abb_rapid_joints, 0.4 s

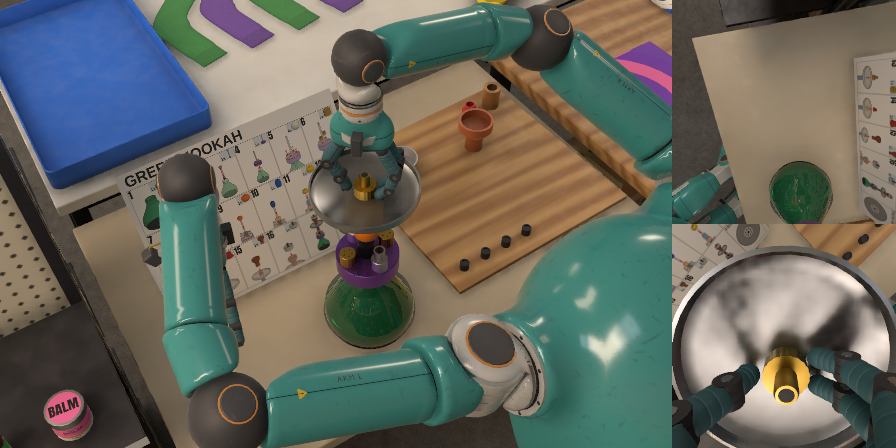R joints 152 20 -75 65 -61 102 43, 416 148 350, 0 0 -100, -77 -64 0, 36, tips 0 -27 145, 12 26 147, -12 26 147. L joints 128 103 -78 103 -71 104 10, 453 403 273, 0 0 -100, 93 -36 0, 126, tips 0 102 126, 12 -100 130, -12 -103 128. Torso joints 348. Base. Camera -228 661 1231, 53 -37 -76, -63 -78 -5
T_ROB_R: MoveAbsJ [152.3,20.3,-74.8,65.0,-60.9,102.1,42.8], vmax, fine, tool0;
T_ROB_R: g_MoveTo 35.7;
T_ROB_R: Set_thumb [0.0,-27.1,145.4];
T_ROB_R: Set_index [11.5,25.9,146.8];
T_ROB_R: Set_middle [-11.5,25.6,146.7];
T_ROB_L: MoveAbsJ [128.3,102.8,-77.9,103.1,-70.5,103.7,10.1], vmax, fine, tool0;
T_ROB_L: g_MoveTo 126.1;
T_ROB_L: Set_thumb [0.0,101.8,125.6];
T_ROB_L: Set_index [11.5,-100.3,129.9];
T_ROB_L: Set_middle [-11.5,-102.6,128.3];
Set_torso [347.9];
Set_base [0.0,0.0,0.0];

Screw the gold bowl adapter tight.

T_ROB_R: MoveAbsJ [148.7,18.7,-67.9,64.9,-67.0,106.4,-9.0], vmax, fine, tool0;
T_ROB_R: Set_thumb [0.0,-26.4,145.3];
T_ROB_R: Set_index [11.5,26.0,146.8];
T_ROB_R: Set_middle [-11.5,25.7,146.6];
T_ROB_L: Set_thumb [0.0,102.3,125.2];
T_ROB_L: Set_index [11.5,-101.6,129.0];
T_ROB_L: Set_middle [-11.5,-102.5,128.4];
Set_base [0.0,0.1,0.0];
